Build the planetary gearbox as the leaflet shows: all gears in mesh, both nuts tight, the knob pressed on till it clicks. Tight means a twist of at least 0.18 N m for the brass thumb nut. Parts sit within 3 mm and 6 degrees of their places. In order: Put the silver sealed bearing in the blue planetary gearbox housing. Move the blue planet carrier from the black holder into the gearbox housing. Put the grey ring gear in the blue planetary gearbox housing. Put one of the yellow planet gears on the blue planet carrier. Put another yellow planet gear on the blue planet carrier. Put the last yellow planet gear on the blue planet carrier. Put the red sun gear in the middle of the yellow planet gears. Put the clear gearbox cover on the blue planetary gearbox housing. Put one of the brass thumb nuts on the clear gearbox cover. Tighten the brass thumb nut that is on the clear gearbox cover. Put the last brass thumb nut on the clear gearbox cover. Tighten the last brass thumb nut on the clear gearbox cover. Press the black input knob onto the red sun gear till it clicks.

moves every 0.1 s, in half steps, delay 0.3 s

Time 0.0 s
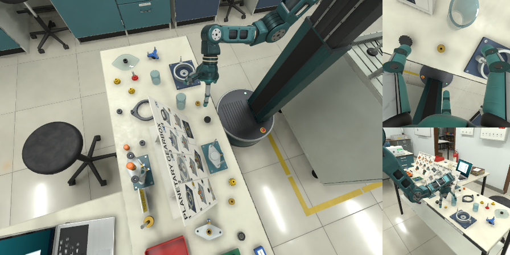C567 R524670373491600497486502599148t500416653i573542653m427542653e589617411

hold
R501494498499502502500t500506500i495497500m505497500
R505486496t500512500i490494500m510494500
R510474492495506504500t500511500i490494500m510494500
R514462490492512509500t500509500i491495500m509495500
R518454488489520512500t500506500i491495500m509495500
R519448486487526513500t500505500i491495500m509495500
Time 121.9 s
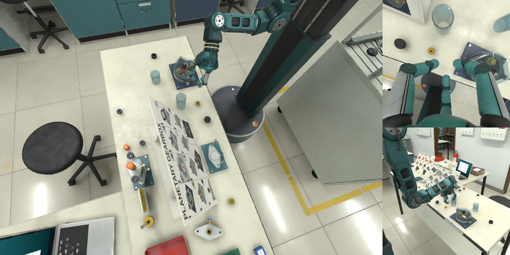C567 R522666377476596484483512598035t500474652i522513652m477513652e595617425

R505522488
R501514499
hold
hold
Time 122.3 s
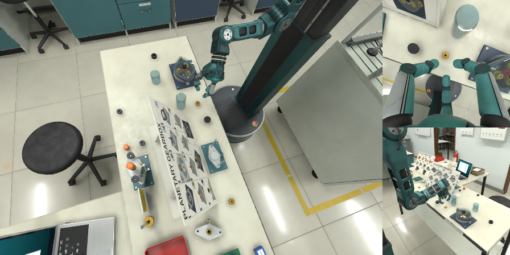C567 R526672370473594481485515598035t500474652i522513652m477513652e598617425

hold
hold
R494506497501500499500t500498500i502501500m499501500
R490514493504500493500
R485524489509500487500
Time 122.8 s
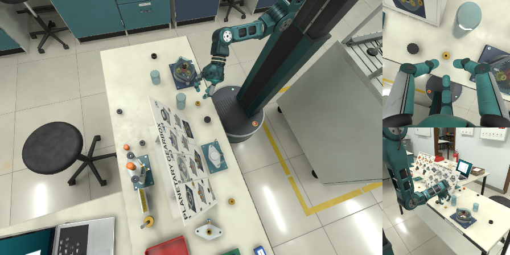C567 R526672370473594480484516598035t500474652i522513652m477513652e598617425

R482532487513500482500
R481540485517500475500
R480544487520500472500
R481546488519500477500
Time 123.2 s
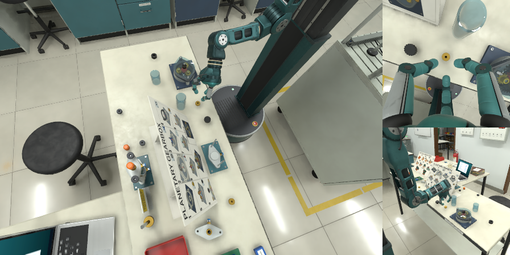C567 R523677368481597486486511598038t500472652i524514652m476514652e591616422

R487548491513500482500
R494542495507500490500
R500528500
R501514501
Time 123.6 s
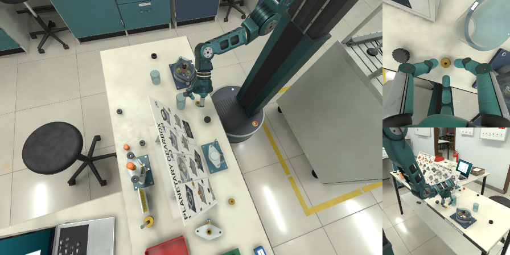C567 R520687366498600499487501599039t500472652i524514652m476514652e575611413

hold
hold
hold
Rt500503500i498499500m502499500
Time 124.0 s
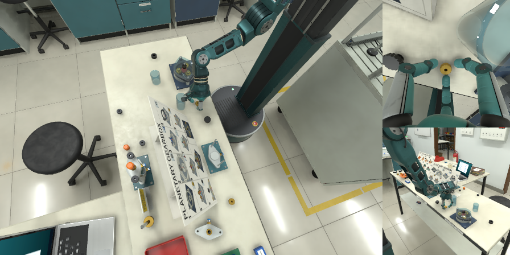C567 R520691366500600500487500599039t500472652i524514652m476514652e573610412

Rt500508500i494496500m507496500
Rt500502500i499499500m501499500
Rt500506498i492495497m508495497
Rt500504500i497499500m503498500
